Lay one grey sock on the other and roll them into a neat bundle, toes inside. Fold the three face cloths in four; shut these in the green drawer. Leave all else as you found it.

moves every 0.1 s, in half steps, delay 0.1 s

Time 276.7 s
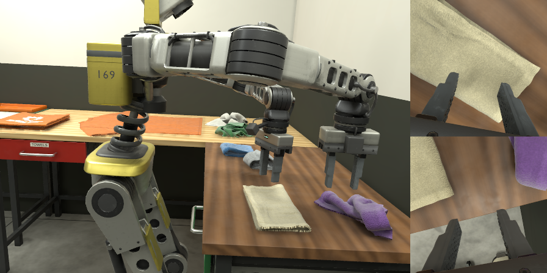C513 R578567424500600500600500495045e521499383 L547579467497600499464500593050e536518539

L509518471500536496500
L509520469500536498500
L508518473500532498500
L505510484500518498500
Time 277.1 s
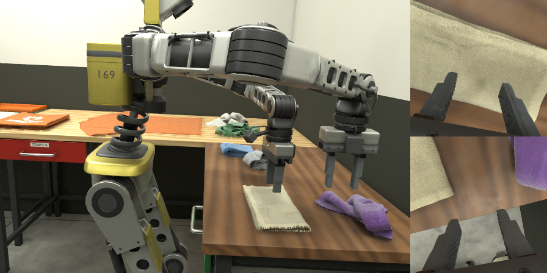C513 R579567425500600500600500495045e520499383 L549584460499600500490500600052e535519531

hold
hold
L500504500
L500524496500502500500e497504494
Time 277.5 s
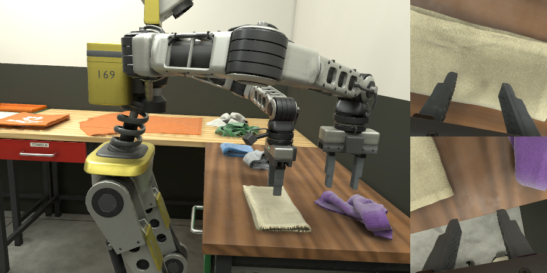C513 R579567425500600500600500495045e520499383 L550584459500600500495500600052e534519529

L503544492
L503544494
L500534498
L500522500
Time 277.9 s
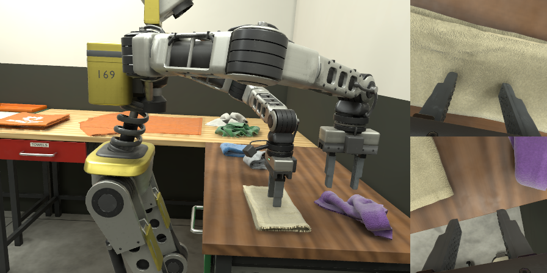C513 R579567424500600500600500495045e520499383 L550592458500600501496499600052e533522526

L500514500
L500508500
hold
hold
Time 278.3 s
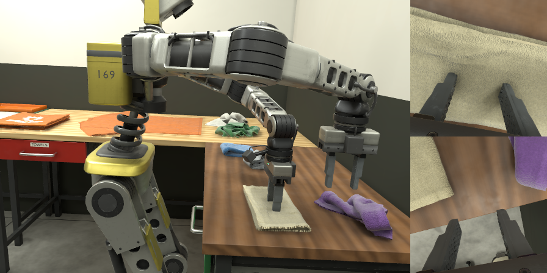C513 R578567425500600500600500495045e520499383 L550595458500600500496500600052e532524526

L500502500
hold
hold
L500502500500500500492
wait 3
L500502500500500500494
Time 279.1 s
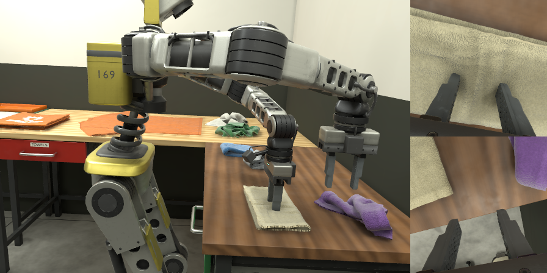C513 R578567425500600500600500495045e520499383 L550595458500600500496500600044e532524526

hold
hold
hold
L500502500500500500493
hold
